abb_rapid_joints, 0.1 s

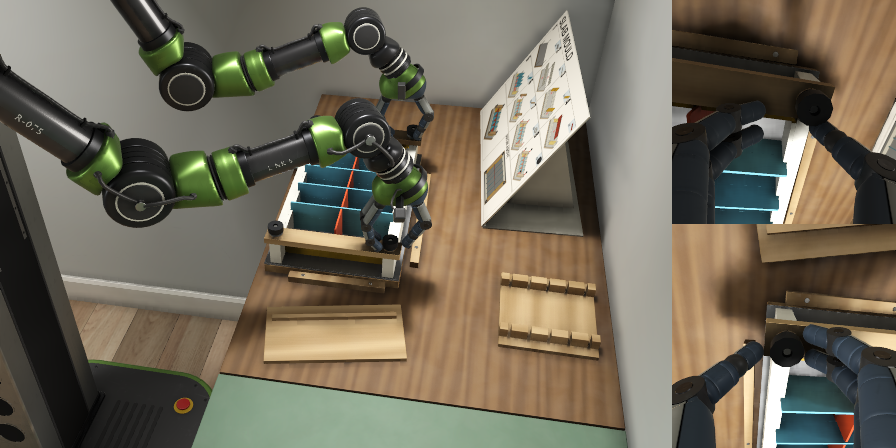R joints -26 31 70 -9 -67 -164, 651 45 957, -7 -1 -100, -98 -20 7, 34, tips 0 -26 146, 12 24 147, -12 25 146. L joints 18 18 91 10 -66 165, 631 377 958, 5 1 -100, 100 6 5, 38, tips 0 30 147, 12 -24 146, -12 -25 147. Torso joints 711. Base. Camera 738 -954 1833, -14 75 -64, 98 18 0
T_ROB_R: MoveAbsJ [-26.2,31.5,70.4,-9.1,-66.5,-164.4], vmax, fine, tool0;
T_ROB_R: g_MoveTo 33.7;
T_ROB_R: Set_thumb [0.0,-26.3,145.5];
T_ROB_R: Set_index [11.5,24.4,147.0];
T_ROB_R: Set_middle [-11.5,24.6,146.3];
T_ROB_L: MoveAbsJ [17.7,17.8,90.5,10.3,-66.4,165.3], vmax, fine, tool0;
T_ROB_L: g_MoveTo 37.6;
T_ROB_L: Set_thumb [0.0,30.5,146.7];
T_ROB_L: Set_index [11.5,-23.8,146.1];
T_ROB_L: Set_middle [-11.5,-24.7,146.8];
Set_torso [710.9];
Set_base [0.0,0.0,0.0];

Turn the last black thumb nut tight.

T_ROB_R: MoveAbsJ [-26.3,31.7,70.2,-9.1,-66.7,-164.3], vmax, fine, tool0;
T_ROB_R: g_MoveTo 33.2;
T_ROB_R: Set_thumb [0.0,-25.4,145.6];
T_ROB_R: Set_middle [-11.5,24.9,146.4];
T_ROB_L: MoveAbsJ [20.1,15.2,94.3,11.9,-68.1,163.3], vmax, fine, tool0;
T_ROB_L: g_MoveTo 32.1;
T_ROB_L: Set_thumb [0.0,24.3,145.2];
T_ROB_L: Set_index [11.5,-24.2,146.2];
T_ROB_L: Set_middle [-11.5,-25.1,146.3];
Set_base [0.1,0.2,0.0];
